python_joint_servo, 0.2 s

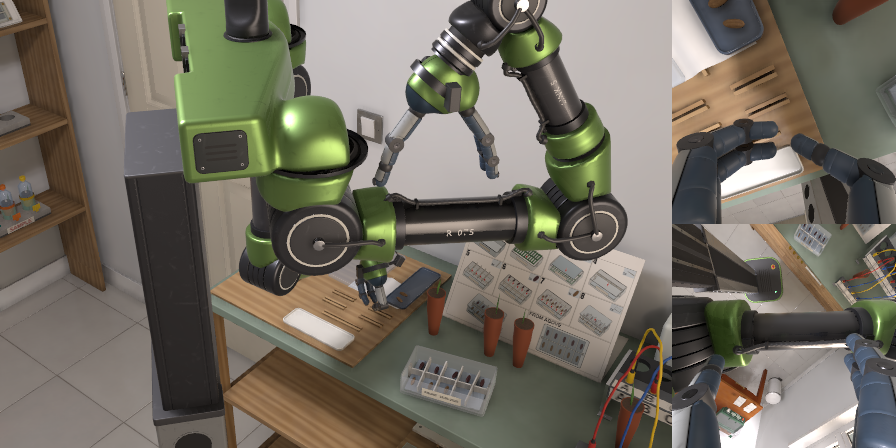R joints 4 80 131 3 109 -2, 245 -237 1645, 0 0 -100, 100 0 0, 126, tips 0 -75 146, 12 74 147, -12 74 147. L joints 44 -8 96 35 -108 61, 332 374 930, 2 0 -100, 18 -98 0, 12, tips 0 15 130, 12 -14 131, -12 -14 131. Torso joints 842. Base. Camera -67 -1083 2128, 17 83 -54, 98 -21 0
right.servo_j([0.069, 1.395, 2.287, 0.046, 1.905, -0.038])
right.gripper.move(0.126)
right.move_thumb(0.000, -0.075, 0.146)
right.move_index(0.012, 0.074, 0.147)
right.move_middle(-0.012, 0.074, 0.147)
left.servo_j([0.762, -0.148, 1.673, 0.615, -1.881, 1.072])
left.gripper.move(0.012)
left.move_thumb(0.000, 0.015, 0.130)
left.move_index(0.012, -0.014, 0.131)
left.move_middle(-0.012, -0.014, 0.131)
torso.move(0.842)
base.move(0.000, 0.000, 0.000)

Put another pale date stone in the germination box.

left.servo_j([0.791, 0.049, 1.452, 0.463, -1.959, 0.770])
